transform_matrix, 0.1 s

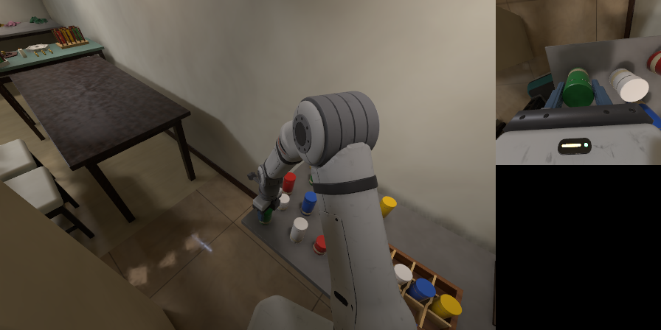R 437 312 56, 0 0 -100, 95 -31 0, 51. Base. Camera -3 184 773, 64 30 -71, 42 -91 0
matrix: 0.313 0.950 -0.002 0.437 0.950 -0.313 0.004 0.312 0.004 -0.003 -1.000 0.056; gripper: 0.051
base: 0.000 0.000 0.000

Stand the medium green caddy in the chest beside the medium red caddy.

matrix: 0.312 0.950 -0.001 0.437 0.950 -0.312 0.005 0.312 0.004 -0.003 -1.000 0.056; gripper: 0.042
